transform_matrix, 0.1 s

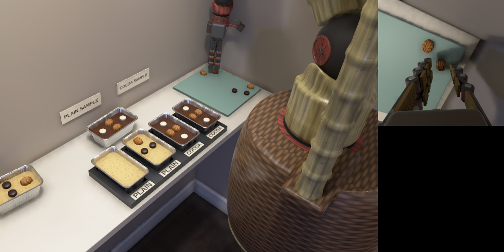R 600 -434 63, 0 0 -100, 43 -90 0, 35. Base. Camera -101 669 796, 45 -62 -64, -77 -63 7
matrix: 0.903 0.431 -0.001 0.600 0.431 -0.903 -0.004 -0.434 -0.003 0.003 -1.000 0.063; gripper: 0.035
base: 0.000 0.000 0.000

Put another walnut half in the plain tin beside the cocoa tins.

matrix: 0.901 0.434 0.002 0.600 0.434 -0.901 -0.004 -0.434 0.000 0.004 -1.000 0.061
